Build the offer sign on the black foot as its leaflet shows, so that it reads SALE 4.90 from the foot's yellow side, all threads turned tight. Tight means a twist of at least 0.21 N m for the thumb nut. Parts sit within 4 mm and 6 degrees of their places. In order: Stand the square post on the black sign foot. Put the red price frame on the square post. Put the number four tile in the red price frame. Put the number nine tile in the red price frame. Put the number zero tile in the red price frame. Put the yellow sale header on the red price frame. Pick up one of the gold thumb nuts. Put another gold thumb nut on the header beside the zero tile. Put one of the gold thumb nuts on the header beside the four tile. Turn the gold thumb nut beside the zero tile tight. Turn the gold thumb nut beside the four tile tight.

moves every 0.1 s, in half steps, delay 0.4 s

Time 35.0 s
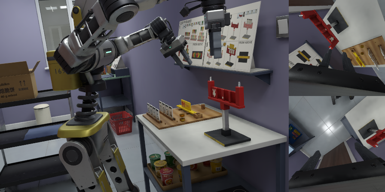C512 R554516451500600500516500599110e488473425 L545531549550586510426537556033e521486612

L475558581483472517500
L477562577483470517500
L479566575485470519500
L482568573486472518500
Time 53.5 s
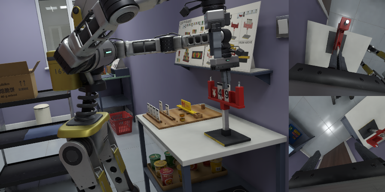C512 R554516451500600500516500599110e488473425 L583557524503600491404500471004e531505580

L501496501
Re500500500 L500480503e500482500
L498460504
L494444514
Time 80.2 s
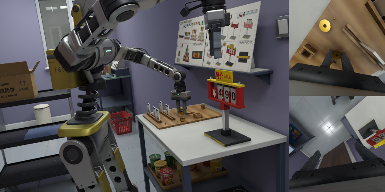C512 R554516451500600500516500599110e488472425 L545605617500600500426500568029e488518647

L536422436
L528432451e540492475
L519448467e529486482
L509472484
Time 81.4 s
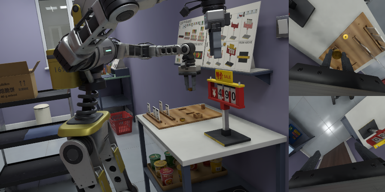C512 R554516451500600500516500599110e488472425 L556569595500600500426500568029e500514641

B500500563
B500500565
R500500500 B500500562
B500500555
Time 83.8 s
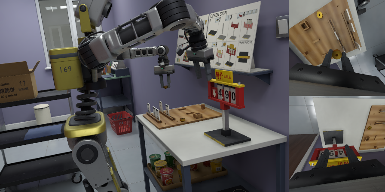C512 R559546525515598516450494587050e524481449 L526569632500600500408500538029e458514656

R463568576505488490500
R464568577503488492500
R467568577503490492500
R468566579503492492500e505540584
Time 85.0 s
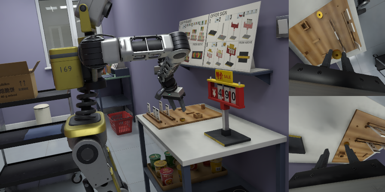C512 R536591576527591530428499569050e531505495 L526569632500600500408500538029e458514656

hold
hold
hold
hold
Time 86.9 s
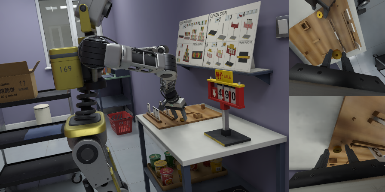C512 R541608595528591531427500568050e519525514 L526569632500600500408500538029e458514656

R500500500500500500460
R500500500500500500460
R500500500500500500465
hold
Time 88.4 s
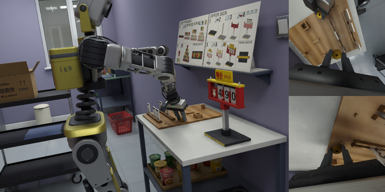C512 R542610596529591531427500568029e517527515 L526569632500600500408500538029e458514656

R496420447500504500500 L542446430500478500500
R498414435500506500500 L547440423500474500500
R500416431499506501500 L546440422500472500500
R502420426499506501500 L547442423500470500500
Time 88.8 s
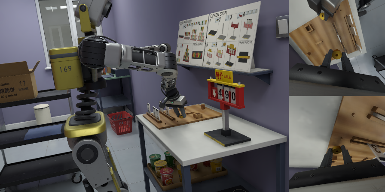C512 R542604595529591531427500568029e520523513 L528567628500600500407500536029e462514655

R505422424499506501500 L547444423500468500500e572474449
R509422423499508501500 L549448419500470500500e567462446
R513422421499508501500 L550450418500470500500e564456440
R517424423500506500500 L550454418500470500500
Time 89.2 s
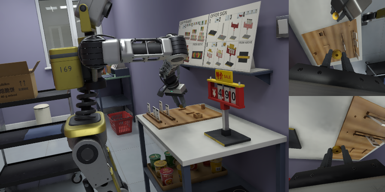C512 R541584580530591530429500571029e529509499 L540553610500600500401500515029e477512648

R519428422500506500500 L552458417500470500500
R523428421499508501500 L555464414500470497500e549452422
R527430419499508501500 L553472413500470497500e543454416
R533432420500506500500 L555482411500470497500e543472401
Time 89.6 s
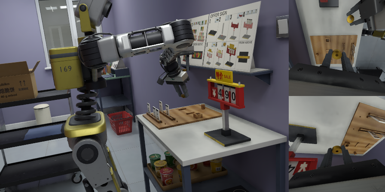C512 R543567563531591528433500574029e532496482 L550541593499600500400499492029e492505635

R539436420500506500500 L555496411500470500500e538488389
R544438420499506501500 L552512417500472500500e528496393
R547438423500508500500 L545526428500476497500
R554446425500508500500 L533540452500484497500
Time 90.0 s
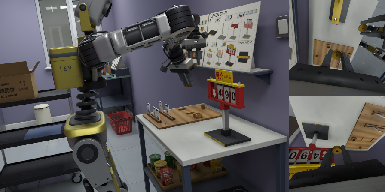C512 R548552546533591527437500578029e530486463 L562534574499600500405499469029e504496617

R563452426500506500500 L517542474499492499500
R569458428500506500500 L509526492
R575466431500508500500 L503508500
R580484437499508499500 L500502500500500500500
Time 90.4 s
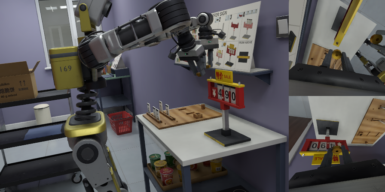C512 R558538528534591525441500581029e523482446 L572537557499600500413500451029e510494593

R581502444499506499500
R572524458500506500500
R557540471
R536548484499502499500
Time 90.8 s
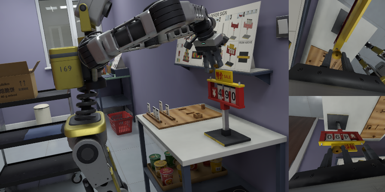C512 R574530513535591524445499584029e519483438 L574542555500600500414500449029e511497589

R517546493499502499500
R506530500
hold
R499500501
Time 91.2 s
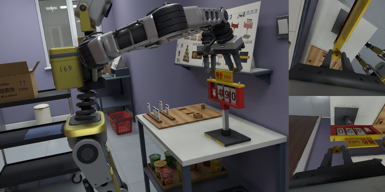C512 R588536504535591522448499585029e520487438 L574542555500600500414500449029e511497588

hold
hold
R500506500 L500506500
R500512500 L500512500
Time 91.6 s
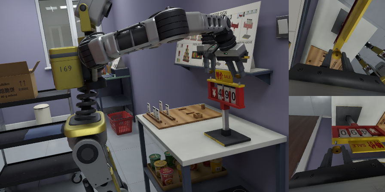C512 R590542504536591522448500586029e521490439 L574542555500600500414500449029e511497588

R500514500 L501516501
R500512500501500499500 L501514501501500499500
R500514500 L500514500
R499514499 L499514499
R499514499 L500514500
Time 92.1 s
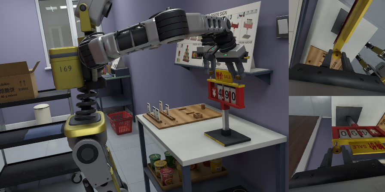C512 R589543504536591522448500586029e521490439 L574544555500600500414500449029e511498589

R500512500 L500512500
hold
hold
L500502500
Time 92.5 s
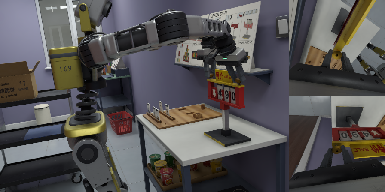C512 R589546504536590522448500586029e521492438 L574547555500600500414501449029e511500589

R500502500500500500515
hold
hold
hold
R501500499499502501500
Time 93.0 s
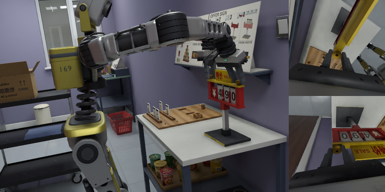C512 R589547504536590522448500586029e521492438 L574548555500600500414501449029e511501590

R501500499497504505500e505492512
R500500500495508512500
R500502500492514521500
R501500499490516525500
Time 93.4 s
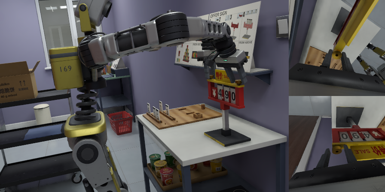C512 R589548504536591522448500586044e521492438 L574548555500600500414500449029e511501590

R500502500489518526500
R500502500489518526500
R500502500489518526500
R499500501489518523500
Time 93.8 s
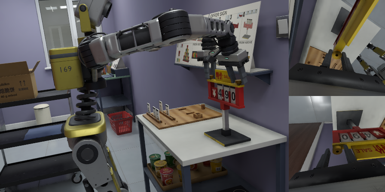C512 R589548504529594516454499589044e524491443 L574548555500600500414500449029e511501590

R499500501490514519500
R500500500494510514500
R500502500497506508500
R500502500
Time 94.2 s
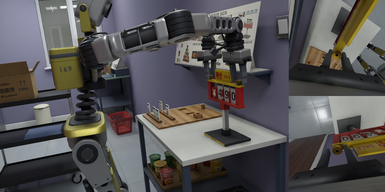C512 R590548504509600504468499595044e528490454 L574548555500600500414501449029e511501590

R500502500
hold
R500500500500500500460
R500500500500500500460
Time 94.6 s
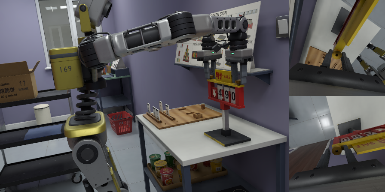C512 R589548504500600500475500597044e530491462 L574548555500600500414500449029e511501590

R500500500500500500472
hold
hold
R500502500
hold
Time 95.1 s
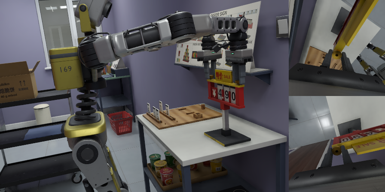C512 R589548504500600500475500597027e530491462 L574548555500600500414500449029e511501590

hold
R500502500500544500500 L500500500500546500500
R500502500500590500500 L500502500500592500500
R501502499500610500500e498488504 L501502499500610500500e501494499
R501502499500610500500 L500502500500610500500
R500502500500610500500 L500502500500610503500
R500502500499612501500 L500502500500612503500
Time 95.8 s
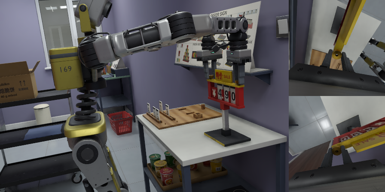C512 R589548504500600500498500600027e530491462 L574548555500600500404501470029e511501590

R501502499500612500500 L499502499500612500500
R500502500499610499500 L500502500500610500500e498494504
R499502499499610501500 L500502500500610500500
R500502500500612500500 L500502500501612501500
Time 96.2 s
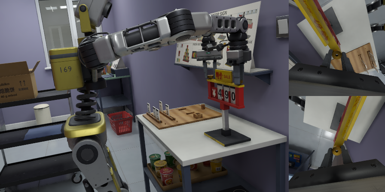C512 R589549504500600500573500569027e530489463 L574548555500600500414500551029e511500589

R500502500500612500500 L500502500501612501500
R500502500500610500500 L501502499500610500500
R500502500500610500500 L500502500500610500500
R500502500500612500500e497486508 L500502500500612500500
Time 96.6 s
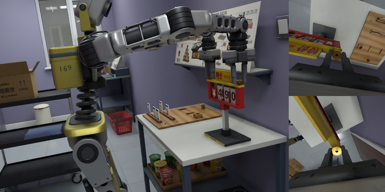C512 R589549504500600500600500492027e530487463 L574548555500600500480500598029e511500590

R500502500500612500500 L500502500500612500500e501494499
R500502500500610500500 L500502500500610500500
R500502500500610500500 L501502501500610500500
R500502500500612500500 L500502500500612500500
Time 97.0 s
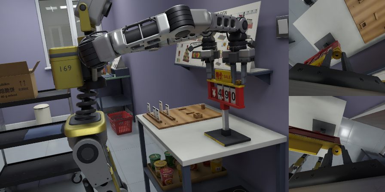C512 R589549504500600500561500421027e530486463 L574548554500600500559500581029e511501589

R500502500500612500500 L500502500500612500500
R503502500500610500500 L500502500500610500500e501496499
R503502500500610500500e501500501 L500502500500610500500
R500502500500612500500 L500502500500612500500
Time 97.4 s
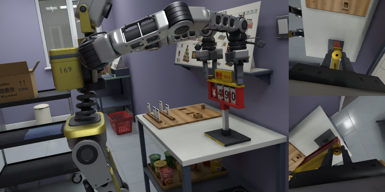C512 R589549504500600500482500402027e529484465 L574549555500600500599500510029e511500590

R500502500500612500500e500502497 L500502500500612500500
R500502500500610500500 L500502500500610500500
R501502499500610500500 L500500500500610500500
R501502499500604500500 L501502499501604501500
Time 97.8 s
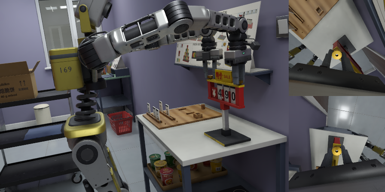C512 R589549504500600500415500447027e529483466 L574549555500600500574500433029e511499590

R501502499500566500500 L500502500500566500500
L500502500
hold
L501502501500500500500
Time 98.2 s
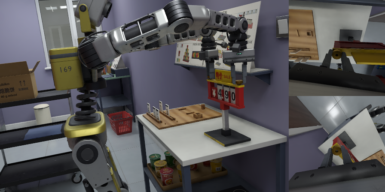C512 R589549504500600500404500527027e529483466 L574549554500600500500500400029e511500590

R500502500
R500502500500500500517 L501502501500500500515
hold
hold
hold
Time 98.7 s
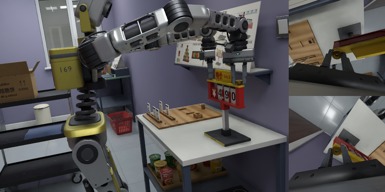C512 R589549504500600500411500545027e529482466 L574549554500600500481500402029e511500590

R500498500500492500500
R500500500500454500500
R500500500500414500500 L500500500500492500500
R500500500500396500500 L500500500500454500500
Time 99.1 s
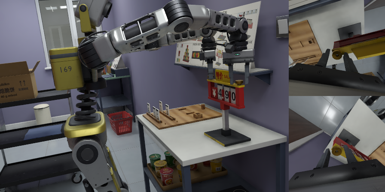C512 R589549504500600500411500545044e529482466 L574549555500600500481500402044e511500590

R500500500500392500500 L499500499500412500500
R500500500500390500500 L499500499500392500500e500494500
R500500500500390500500 L500500500500390500500
R500500500500392500500 L501498501500390500500
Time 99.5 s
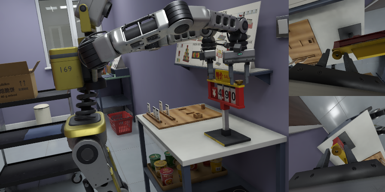C512 R589549504500600500400500503044e529483465 L574549555500600500488500401044e511500590

R500500500500392500500 L500500500500388500500
R500500500500390500500 L501500499500388500500
R500500500500390500500 L500500497500390500500e500496494
R500500500500392500500e500506497 L500500500500390500500
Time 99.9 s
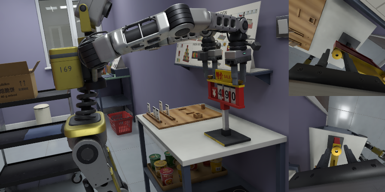C512 R589549504500600500430500429044e530485464 L574549555500600500562500422044e511500590

R500500500500392500500 L500498503500390500500
R500498500500390500500 L499500501500390500500
R500502500500390500500 L500502500500388500500
R501500499500392500500 L500500500500388500500
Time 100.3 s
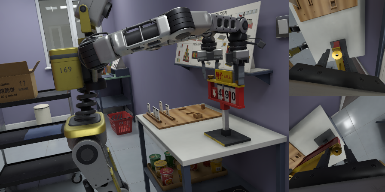C512 R589549504500600500505500400044e530488463 L574549554500600501600500494044e511500589

R500500500500392500500 L500500500500390500500
R500500500500392500500 L500500500500390500500
R500500500500390500500e501500501 L500500500500390500500e500496500
R500500500500390500500 L500500500500390500500
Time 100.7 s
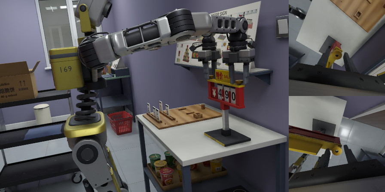C512 R589549504500600500576500436044e530489463 L574549555500600500571500570044e511500589

R499498501500392500500 L500498500499388499500
R500500500499392501500 L500500500500388500500
R500500500499390501500 L500500500500390500500
R500500500500390500500 L500500500500390500500e500498500
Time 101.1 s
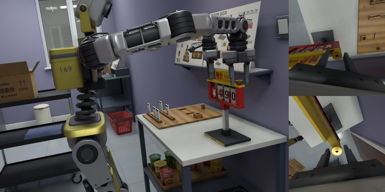C512 R589549504500600500600500502044e530490462 L574549554500600501507499600044e511500589

R500500500500400500500 L500500500500390500500
R500500500500438500500 L500500500500388500500
R500502500500478500500 L500502500500396500500
L500500500500436500500
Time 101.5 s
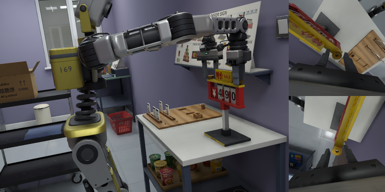C512 R589549504500600500558500581044e530491462 L574549554500600500423500564044e511501589

R500500500 L500498500500478500500
hold
L500500500
R500500500500500500460 L500500500500500500460
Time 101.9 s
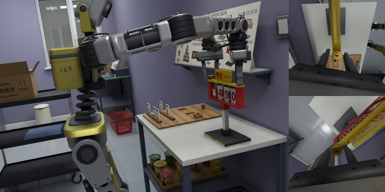C512 R589549504500600500524500597044e530492462 L574549555500600500400500492044e511501589

R500500500500500500460 L500500500500500500460
R500500500500500500468 L500500500500500500462
hold
L500500500500508500500
L500500500500548500500e497494505
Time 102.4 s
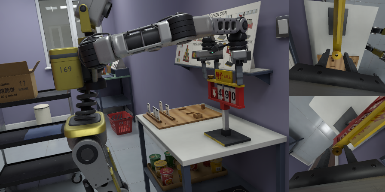C512 R589549504500600500524500597032e530492462 L574549554500600500401500488038e511501589

R500500500500506500500 L500500500500588500500
R500500500500546500500 L500500500500606500500
R500500500500588500500 L499500499500610500500
R501500501500606500500 L500500500500612500500
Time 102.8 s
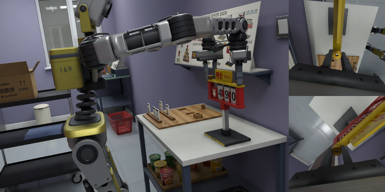C512 R589549504500600500524500597028e530492462 L574549555500600500400500490027e511501589

R501500501500608500500 L499500501499612501500
R500500500500608500500 L500500500499610501500e497494503
R500500500500610500500 L500500500500610500500
R500500500501610499500 L500500500500610500500
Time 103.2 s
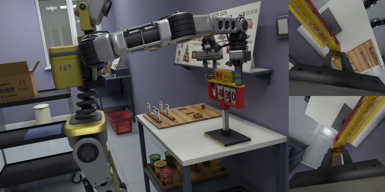C512 R589549504500600500555500584028e531491462 L574549554500600501420500559027e511501589

R501500499500610500500 L500500500499612501500
R501500499500610500500 L500500500499612501500
R501500499499610499500e497492505 L499500501500610500500
R501500499499610499500 L499500501500610500500e498494504
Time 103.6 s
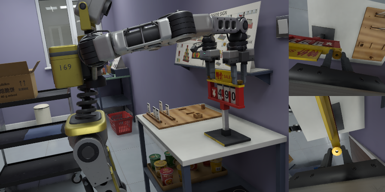C512 R589549504500600500599500517028e531490462 L574549555500600501490499600027e511500589

R501500499500610500500 L499500501501612501500
R501500499500610500500 L501500501501612501500
R500500497499610499500 L500500500500610500500
R500500497499608499500 L500500503500610500500
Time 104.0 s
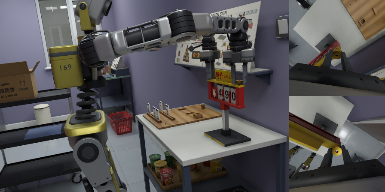C512 R589549504500600500579500439028e530489463 L574549554500600500567500574027e511501590

R501500499499608499500 L500500503501610501500
R500500497500610500500 L500500500501610501500e497494497
R500500497500610500500 L500500500501612499500
R500500500500610500500 L499500501501612499500
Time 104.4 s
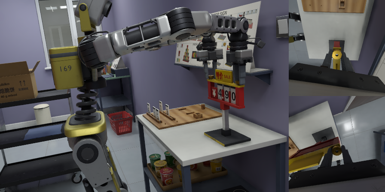C512 R590549504500600500508500400028e530488463 L574549554500600500600500499027e511500590

R500500500500610500500e495488510 L499500501500610500500
R499498499500610500500 L501500501500610500500e502498496
R499500499499610501500 L501500501500604500500
R501500499500610500500 L500500500501566499500
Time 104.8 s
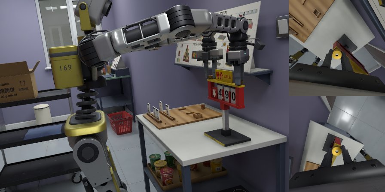C512 R590549504500600500433500426028e530486463 L574549554500600500566500425027e511500590

R500500500500602500500
R500500500500564500500
L501500501500500500500
hold
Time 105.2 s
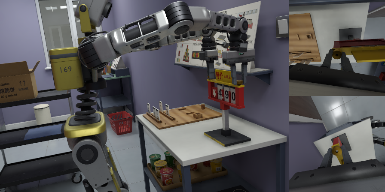C512 R589549504500600500400500500028e529484465 L574549555500600500491500400027e511500589

hold
R499500499500500500516 L500500500501500499517
hold
L500500500500500500500
